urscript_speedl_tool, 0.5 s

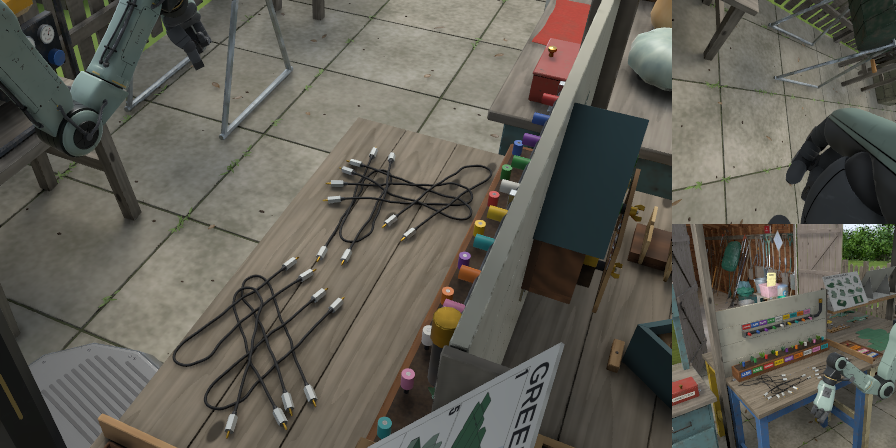R -306 841 1446, 41 90 -15, -24 27 93, 21, tips 22 28 128, 23 84 130, 8 52 90, -13 48 80. Base. Camera 980, 0 68 74, 100 0 0

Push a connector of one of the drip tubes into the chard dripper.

speedl(in_tool([-0.001, -0.002, 0.001, 0.00, 0.00, 0.00]), a=5)
rq_move(209)
set_thumb([0.000, 0.000, 0.000])
set_index([0.000, 0.000, 0.000])
set_middle([0.000, 0.000, 0.000])
set_ring([0.000, 0.000, 0.000])
set_base([0.051, -0.002, -0.156])
